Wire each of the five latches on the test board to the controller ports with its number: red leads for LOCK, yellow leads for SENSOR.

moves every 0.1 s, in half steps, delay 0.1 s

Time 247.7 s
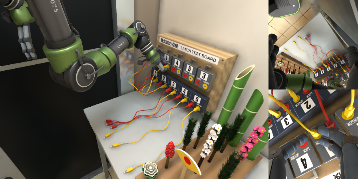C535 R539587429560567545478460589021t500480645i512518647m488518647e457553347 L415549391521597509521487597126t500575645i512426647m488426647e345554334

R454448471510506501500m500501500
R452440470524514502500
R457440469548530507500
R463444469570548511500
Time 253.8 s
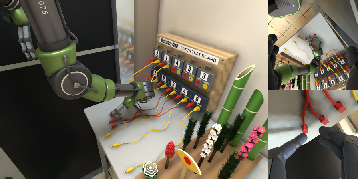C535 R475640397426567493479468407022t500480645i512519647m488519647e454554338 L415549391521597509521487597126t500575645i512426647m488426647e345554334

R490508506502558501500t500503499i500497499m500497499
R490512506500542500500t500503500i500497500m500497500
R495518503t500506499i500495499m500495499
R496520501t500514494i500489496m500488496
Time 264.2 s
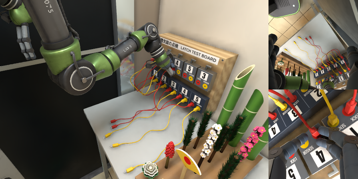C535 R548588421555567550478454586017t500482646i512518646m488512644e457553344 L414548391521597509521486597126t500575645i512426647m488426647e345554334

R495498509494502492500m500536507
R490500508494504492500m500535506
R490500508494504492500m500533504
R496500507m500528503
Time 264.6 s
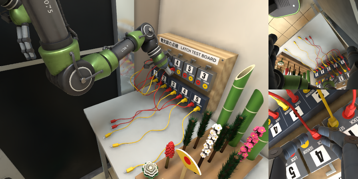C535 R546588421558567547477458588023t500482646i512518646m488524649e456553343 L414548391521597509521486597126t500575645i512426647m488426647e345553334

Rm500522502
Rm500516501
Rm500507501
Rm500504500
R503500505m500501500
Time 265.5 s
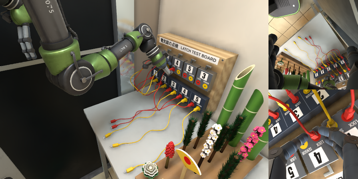C535 R545588421559566545477460589023t500482646i512517646m488528649e456553343 L415549391521597509521486597126t500575645i512426647m488426647e345554334

R497502495t500500499i500496500m500493497
Rt500500499i500496500
Ri500496501
Ri500495500m500495498
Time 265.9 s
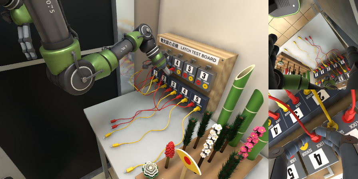C535 R545589422559567545478460589018t500485645i512512646m488527648e456553344 L415549392521597509521486597126t500575645i512426647m488426647e345554334

Rt500499500i500495500m500496498
Ri500499499
Rt500506498i500495498m500491498
Rt500515494i500489495m500484496
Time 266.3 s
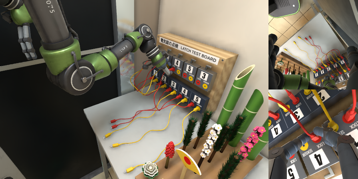C535 R545589421559567545478460589018t500484645i512509647m488528647e456553343 L415549392521597509521487597126t500575645i512426647m488426647e345554334

Rt500518492i500485493m500483495
Rt500510496i500489495m500493498
Rt500505499i500489496m500500501
Rt500507498i500488495m500499500
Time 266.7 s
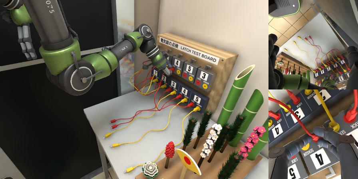C535 R545589421559567545478460589007t500488644i512509647m488515645e456553343 L415549391521597509521486597126t500575645i512426647m488426647e345554334

R498496499t500509496i500486494m500497499
Rt500506498i500490496m500501500
Rt500507497i500489495m500501500
Rt500509497i500488495m500499500
Rt500506498i500490496m500501500
hold
R501498498t500508497i500488495m500499500
R504498499t500506497i500490495m500501500
R508498500t500507497i500489495m500499500
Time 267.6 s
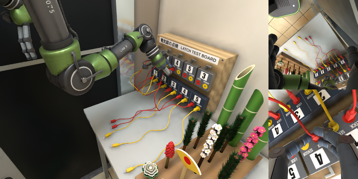C535 R545589421559567545478460589007t500488645i512509647m488515644e456553344 L415549391521597509521486597126t500575645i512426647m488426647e345554334

R514498504t500509496i500487494m500498499
R517496507t500511495i500486494m500496499
R520494510t500513494i500485493m500495498
R522496512t500515493i500483492m500494498
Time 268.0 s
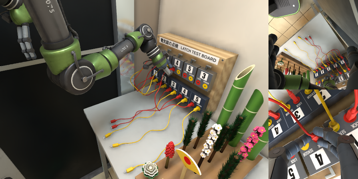C535 R546589421559567545478460589007t500488644i512508646m488514644e457553344 L414549391521597509521486597126t500575645i512426647m488426647e345554334

R518498509t500516493i500481491m500495498
R515496506i500480490m500500501
hold
hold
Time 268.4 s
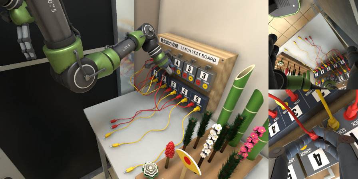C535 R548589422559567545478460589002t500489643i512509647m488508642e458553346 L414548391521597509521486597126t500575645i512426647m488426647e345554334

hold
R511498507t500517492i500483492m500499500
R508498508t500513494i500487494
Rt500504498i500495498m500499500
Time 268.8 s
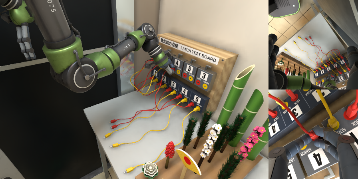C535 R548589422559567545478460589002t500489643i512509647m488508642e458553346 L414548391521597509521486597126t500575645i512426647m488426647e345554334

Rt500499500i500501500m500501500
Rt500498500i500502500m500503500
Rt500498500i500503500m500505501
hold
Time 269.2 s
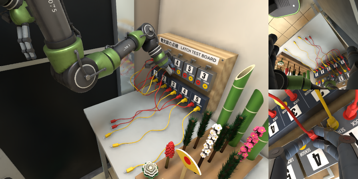C535 R548589423559567545478460589005t500486644i512510647m488505639e458553346 L415549391521597509521486597126t500575645i512426647m488426647e345553334

Rm500507504
Rm500508504
Rm500510505
Rm500511505
Rm500512506
Rt500501500m500513506
Rm500514507
R500494500m500515507
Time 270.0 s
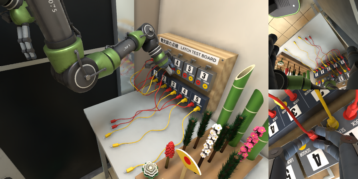C535 R548589423559567545478460589007t500485644i512512647m488506639e458553346 L415549391521597509521486597126t500575645i512426647m488426647e345554334

R491486494t500500499i500501500m500518507
R477472487t500499500m500519506
R462458479502502501500
R447446473514508502500m500510502
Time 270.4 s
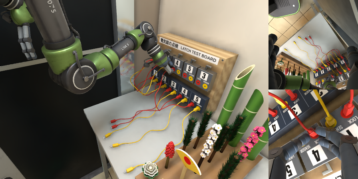C535 R546586422559567545478460589015t500485643i512513647m488520645e457553345 L415549391521597509521487597126t500575645i512426647m488426647e345554334

R433438471530518504500t500498501i500506500m500496500
R422438473556534509500t500497501m500492499
R418448475576552517500t500496502m500493500
R421468472586570528500t500497501m500497500
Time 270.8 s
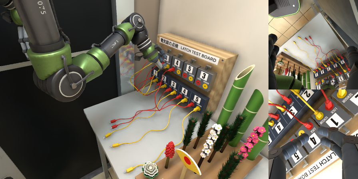C535 R534576417564558550492441580019t500483644i512518647m488519646e451554337 L415549391521597509521486597126t500575645i512426647m488426647e345554334

R427492465585580538500m500500501
R432522454576588548500t500499500
R434550445564594555500
R434576436550598561500
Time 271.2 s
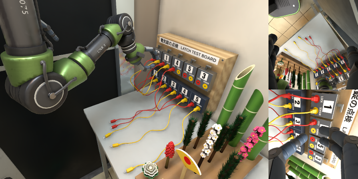C535 R522575411575551542539415535022t500480645i512519647m488519647e443553324 L415549391521597509521486597126t500575645i512426647m488426647e345554334

R434596432538600566500
R432612432526602571500
R427622434515602573500
R421626441503602573500
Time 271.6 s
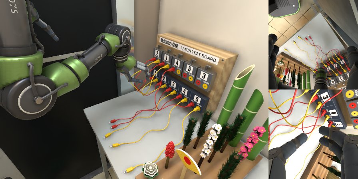C535 R510593399566574511575437480022t500480645i512519647m488519647e439551318 L415549391521597509521486597126t500575645i512426647m488426647e345554334

R414626450492600575500
R410620459484600574500
R407614468477600577500
R408602481469598576500
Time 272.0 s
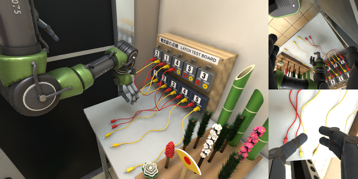C535 R494616389523595477570468436022t500480645i512519647m488519647e440552322 L415549391521597509521486597126t500575645i512426647m488426647e345554334

R412590495462594579500
R427576509459584576500
R445564518458574569500
R476558527467554551500
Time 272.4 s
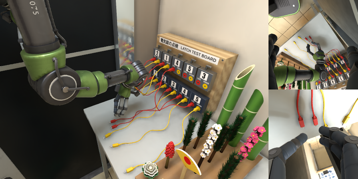C535 R478632389461583460539475411022t500480645i512519647m488519647e448554334 L415549391521597509521486597126t500575645i512426647m488426647e345554334

R501552527476534533500
R512534518489516516500
R507516506
hold
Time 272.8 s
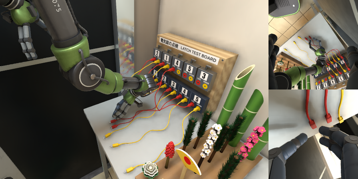C535 R477639393437567460526469408022t500480645i512519647m488519647e462552348 L415549392521597509521487597126t500575645i512426647m488426647e345554334

hold
hold
hold
hold
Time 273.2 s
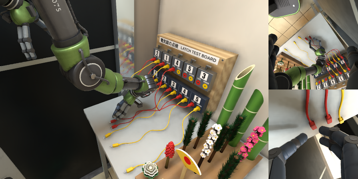C535 R477640393437567460525469408022t500480645i512519647m488519647e463552348 L415549391521597509521486597126t500575645i512426647m488426647e345554334

hold
R501500498
hold
hold
hold
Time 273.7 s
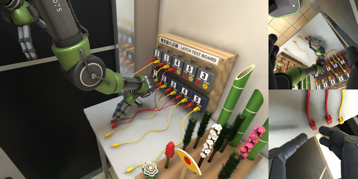C535 R477640393437567460525469408022t500480645i512519647m488519647e463552348 L415549391521597509521486597126t500575645i512426647m488426647e345554334

hold
R492502492498520499500
R487504486498538499500i500499500m500499500
R484510483498540499500t500501500
R487514488500526500500t500499500
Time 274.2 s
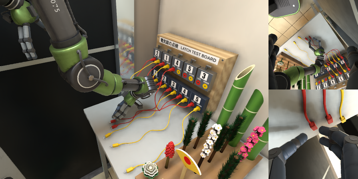C535 R476641392434567466516468407022t500480645i512519647m488518647e461553345 L415549392521597509521487597126t500575645i512426647m488426647e345554334

R492518492500512500500t500504499i500496499m500497499
R495518496t500503500i500496500m500497500
R500514500t500504500i500495500m500495500
R500510500t500503500i500495500
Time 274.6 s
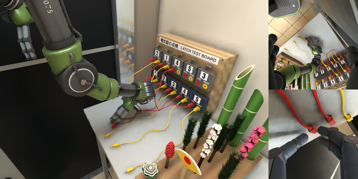C535 R475643391430567474505468405016t500483645i512516646m488516646e459553343 L415549391521597509521486597126t500575645i512426647m488426647e345554334

Rt500504500i500495500m500495500
Rt500503501i500495500m500495500
Rt500503501i500495500m500495500
Rt500498500i500500499m500495500
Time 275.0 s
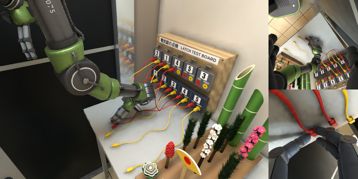C535 R475645391430567474505468405007t500487645i512511647m488510647e460553344 L415549391521597509521486597126t500575645i512426647m488426647e345553334

Ri500500499m500495500
Rt500510496i500491496m500494497
Rt500523488i500480491m500485491
Rt500533479i500470484m500477485
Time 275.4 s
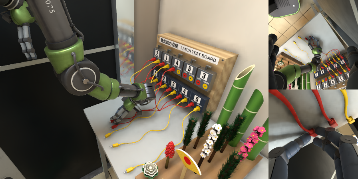C535 R475645391430567474505468405004t500488644i512512647m488505646e460553344 L415549391521597509521486597126t500575645i512426647m488426647e345554334

Rt500530480i500467482m500480487
R497498497t500527483i500466481m500484490
hold
Ri500465480
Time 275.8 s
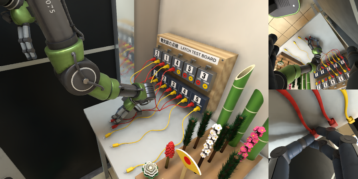C535 R475645391430567474505468405000t500494642i512512647m488497641e460553344 L415549391521597509521487597126t500575645i512426647m488426647e345554334

Rt500522487i500469483m500489493
Rt500517492i500473486m500493496
Rt500511496i500477490m500497499
R499496498t500509497i500479491m500499500
R501482496502498499500
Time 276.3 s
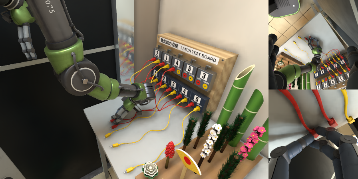C535 R475645391430567474505468405000t500493643i512512647m488498642e460553343 L415549391521597509521486597126t500575645i512426647m488426647e345554334

R505464495504496493500
R523444492513482475500
R542432489525468453500
R566422485535448433500t500515493i500477489m500495497
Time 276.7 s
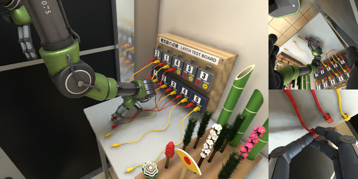C535 R476640391435571474507471405000t500492644i512512647m488499643e455553340 L415549392521597509521487597126t500575645i512426647m488426647e345554334

R585414484537438419500t500518490i500475487m500492495
R599400488534430414500t500521488i500472485m500489494
R604390491528428414500t500524486i500469482m500487492
R602382497519428416500t500526484i500466480m500486491
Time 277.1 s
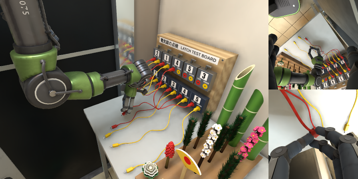C535 R494623388489597479534484407000t500493643i512512647m488497642e440553327 L415549391521597509521486597126t500575645i512426647m488426647e345554334

R599378500512428418500t500527483i500465479m500485490
R592374504505430421500
R588370505498430423500i500465478
R580366510490428423500
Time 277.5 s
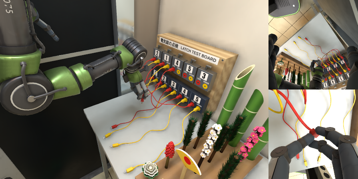C535 R511605389537592492557470423000t500493643i512512647m488496641e435552323 L415549391521597509521487597126t500575645i512426647m488426647e345554334

R574364510484426423500
R565366514474422422500
R556372513463418423500
R546388515452416427500
